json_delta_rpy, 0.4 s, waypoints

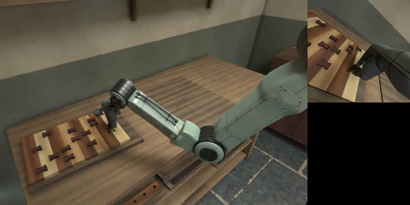R 682 179 83, 4 -2 -100, 95 -30 5, 1, tips 20 42 148, 21 70 150, 8 54 78, -13 51 69. Base. Camera 89 557 649, 56 -61 -56, -74 -67 0

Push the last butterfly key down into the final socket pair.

{"arm": {"position": {"x": 3.2, "y": 5.5, "z": -8.7}, "rotation": {"roll": 0.3, "pitch": -0.3, "yaw": 0.1}, "grip": 0.00, "thumb": {"thumb_x": 0.8, "thumb_y": 6.4, "thumb_z": -1.8}, "index": {"index_x": 0.9, "index_y": -6.5, "index_z": -1.9}, "middle": {"middle_x": 0.0, "middle_y": 0.1, "middle_z": 0.0}, "ring": {"ring_x": 0.0, "ring_y": 0.0, "ring_z": -0.1}}, "base": {"forward": -0.1, "left": 0.0, "turn_left": 0.0}}
